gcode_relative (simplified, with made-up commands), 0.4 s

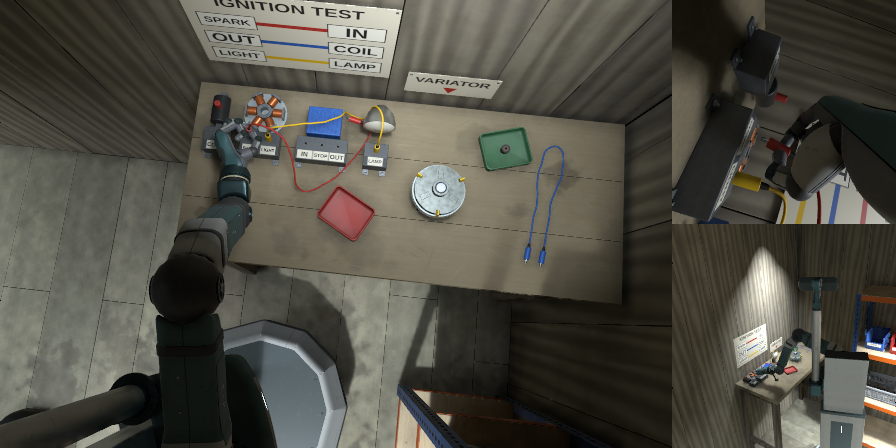R 246 682 74, 71 58 -40, -57 81 15, 1, tips 20 35 106, 19 56 108, 6 45 63. Base. Camera 330 216 1222, 4 17 -98, 97 -25 -1

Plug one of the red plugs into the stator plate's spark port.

G91 G1 X-1.7 Y-1.5 Z-2.8 A-3.4 B-2.9 C1.3 S0.0
